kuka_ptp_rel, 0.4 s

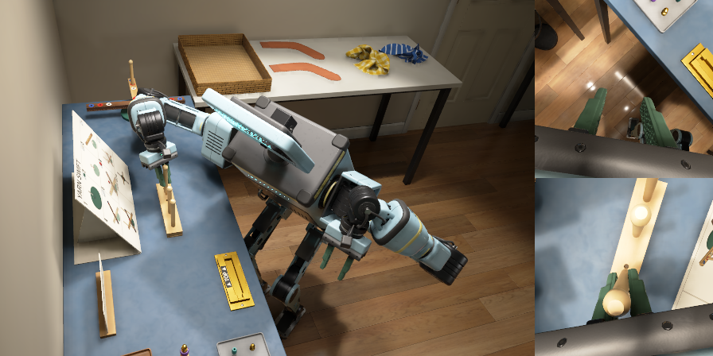R joints -40 102 106 130 119 -94 -27, 381 -286 103, 3 30 -95, 100 -10 0, 13. L joints 156 77 -71 130 110 -110 56, 385 349 192, 34 0 -94, 0 -100 0, 44. Torso joints 226. Base. Camera 1159 577 1147, -65 -39 -65, -60 79 12

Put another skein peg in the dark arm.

R: PTP_REL {A1 6.96, A2 -10.89, A3 1.08, A4 -2.93, A5 2.16, A6 -8.24, A7 5.98}
R: GRIP(0.0)
L: PTP_REL {A1 -0.06, A2 0.04, A3 -0.03, A4 -0.05, A5 -0.07, A6 0.04, A7 -0.11}
